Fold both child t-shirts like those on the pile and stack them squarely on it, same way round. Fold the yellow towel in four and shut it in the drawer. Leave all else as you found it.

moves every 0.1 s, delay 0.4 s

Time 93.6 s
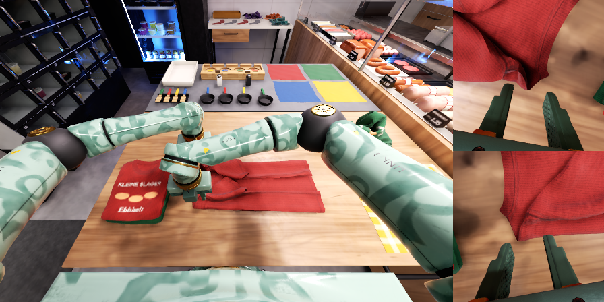C552 R476621297500600500599500513035e546553306 L472622338500600501401500487035e411562300 E500552

R539489500500488499500 L503490499500488500500
R540490499500489499500 L503491500500489500500
R540491500500489500500 L502491500500489500500
R540492500500490500500 L502491500499490500500
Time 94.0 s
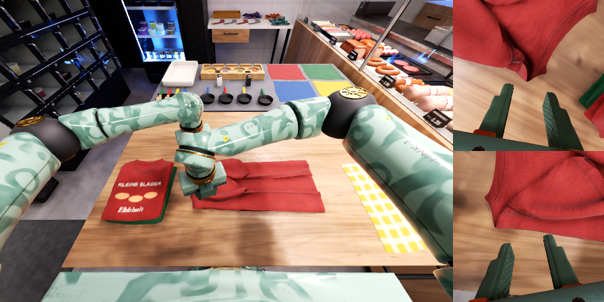C552 R486614297499600500593500536035e555545308 L473615338500600500406500465035e410556301 E500552

R541492500500491499500 L502492499499491500500
R540491500500491499500 L503492499500491500500
R538492499499492499500 L503492500500492500500
R532494499499493499500 L502494500500493500500
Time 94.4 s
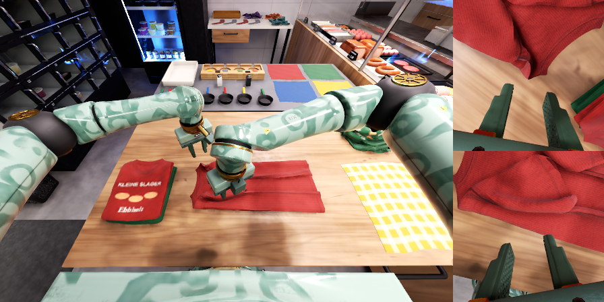C552 R504609297499600501586500551035e572539308 L474612338500600500414500449035e411553302 E500552

R523496500500495499500 L501496500500495501500
R511497500
R503499500 L500499499
R500500500500500500500
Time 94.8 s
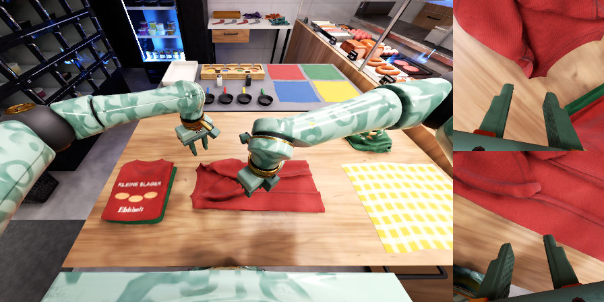C552 R521606297500600500578500562035e590534303 L475608338500600500422500438035e411550303 E500552

hold
R501499499 L501500500500499500500
R504499499500502500500 L505502501500496500500
R508500500500504500500 L510504503500493500500
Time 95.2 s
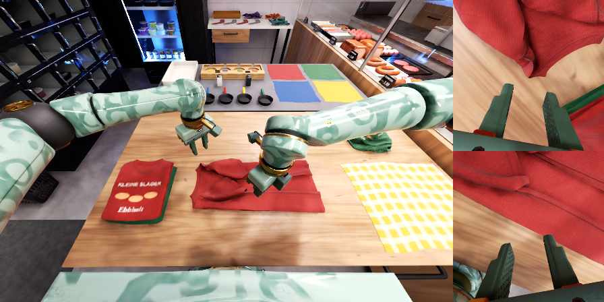C552 R526605297500600500576500565035e596532300 L475608338500600500424500435035e412549303 E500552

R513500500500507500500 L517507505500490500500
R516500500500508500500 L521510505500487500500
R517500501500509500500 L522511506500485500500
R516500501500509500500 L522510506501484500500
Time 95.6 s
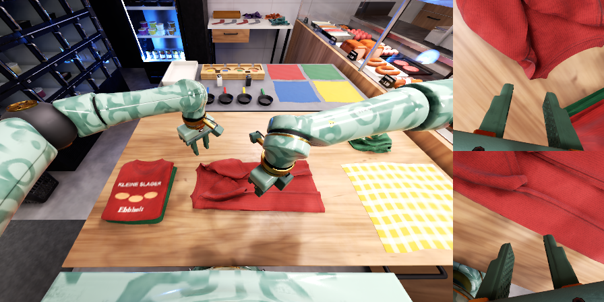C552 R527605297500600500578500563035e597532300 L477608339500600500426500432035e413549304 E500552

R516500500500509500500 L521510506501484500500
R515500500500509499500 L520510506500485500497
R514500500500509499500 L518509505500485500500
R513499500500509500500 L516509505501485500497
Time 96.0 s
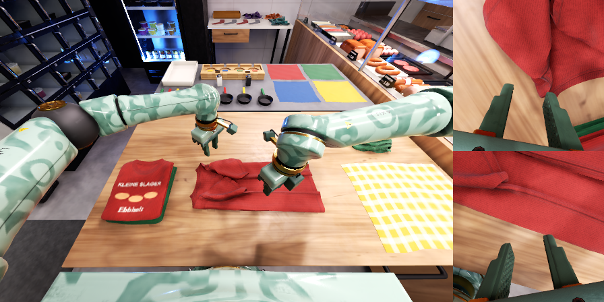C552 R534605297500600500585500553035e603533296 L486613341500600499442499419035e422551306 E500552

R512500500500509500500 L515509504501485500500
R511500500500509500500 L514509503501485500500
R510500500500509500500 L511509503500485500500
R509500500500509500500 L509508502500485499500
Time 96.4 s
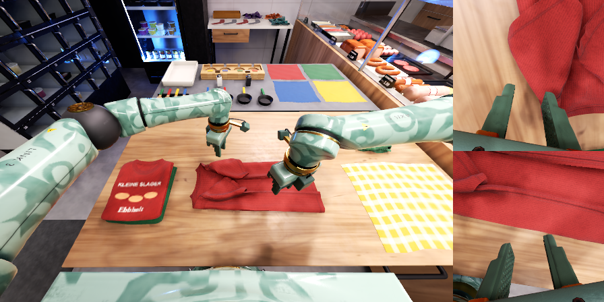C552 R540605298500600500592500540035e610534291 L494617344500600499463499407031e432553307 E500552

R508500499500509500500 L507508501501486499500
R509500499500510500500 L505511501501488500500
R512501500500511500500 L506519500500493500500
R514502500500512500500 L506525500
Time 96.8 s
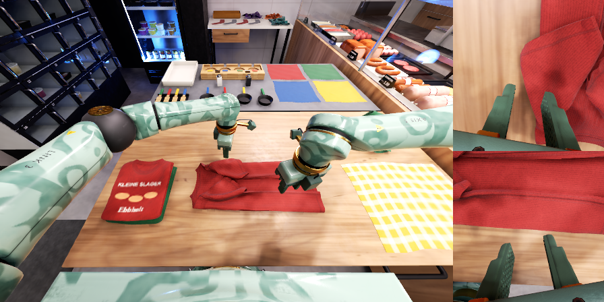C552 R545605298500600500596500527035e614534287 L500622346500600499486499401031e439554307 E500552

R511503499500511500500 L504521499
R505502499500508499500 L501514499
R501501500500504499500 L500507499
R500500500 L500502500
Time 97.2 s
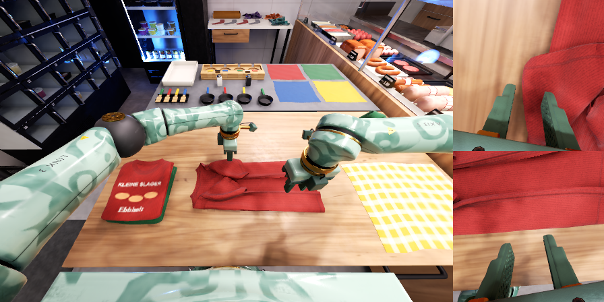C552 R550606298500600500599500511035e619535283 L503629346501600500501500400031e443558306 E500552

L500500500
hold
hold
hold
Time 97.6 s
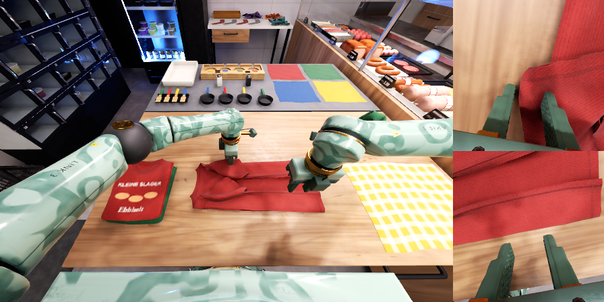C552 R552607298500600500600500501035e621537280 L504634346501600500500500400031e446562305 E500552

L500501499
L500502499
L500502499500500500493
hold
L500500498500500500493
L500501497
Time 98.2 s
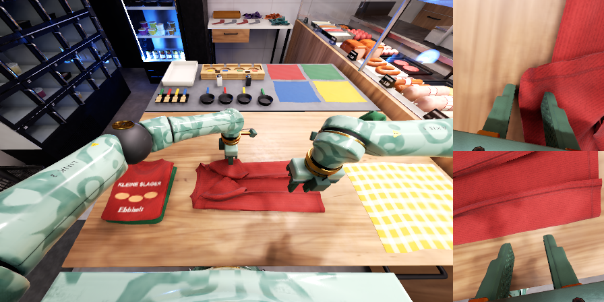C552 R552607298500600500600500501035e621537280 L504635346501600500500500400031e446562305 E500552

L499501497500500500493
hold
L500501498500500500497
L500501497
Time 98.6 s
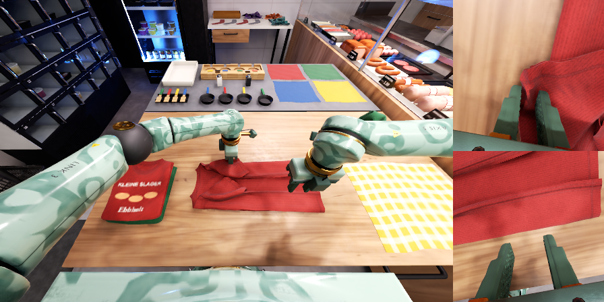C552 R552607298500600500600500501035e621537280 L504635346501600500500500400018e446562305 E500552

L500501497500500500495
L500501497
L500501497
hold
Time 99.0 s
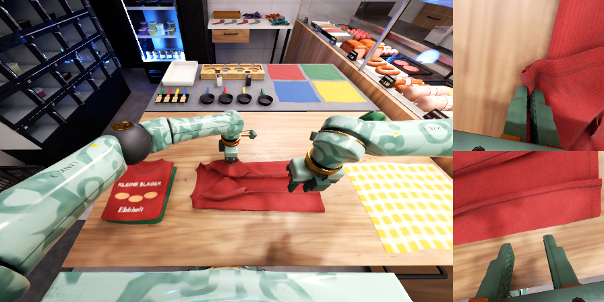C552 R552607298500600500600500501035e621537280 L504636345501600500500500400006e446563305 E500552

hold
hold
L499495498501500500500
L499489495503500501500
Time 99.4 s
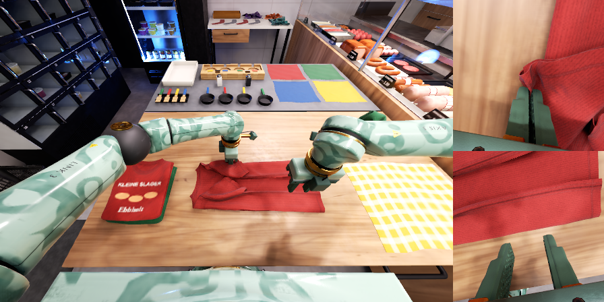C552 R552607298500600500600500501035e621537280 L504636344501600500500500400003e445563305 E500552

L498483491504500501500
L498478489505500500500
L497477486505500500500
L496478484505500501500
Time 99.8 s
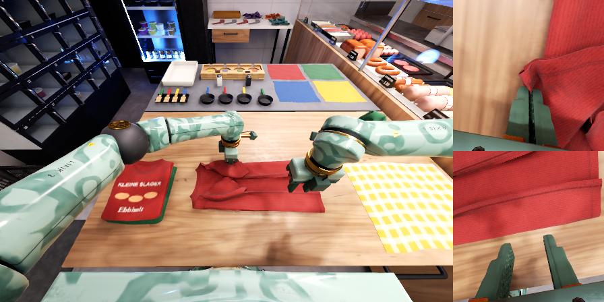C552 R552607298500600500600500501035e621537280 L504634343500600501500501400003e444562305 E500552

L496481482505500501500
L496483480505500500500
L495486478505500500500
L495489477506500500500
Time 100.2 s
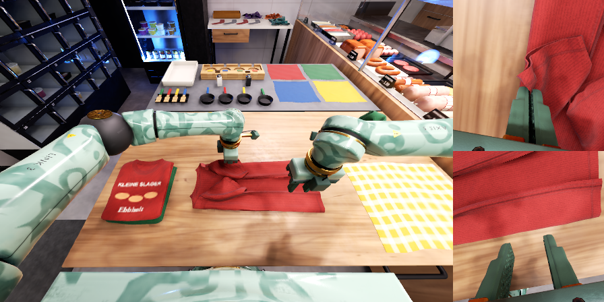C552 R552607298500600500600500501035e621537280 L503625338500600510500510400003e437556307 E500552

L495494475506500500500
L495498475506500501500
L495504475506500501500
L495508476506500500500
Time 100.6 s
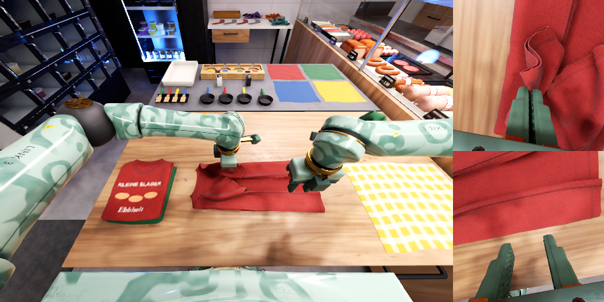C552 R552607298500600500600500501035e621537280 L501618329500598519501519402003e431551308 E500552

L495512478506500500500
L496516480506500501500
L497519483507500501500
L497520486506500500500
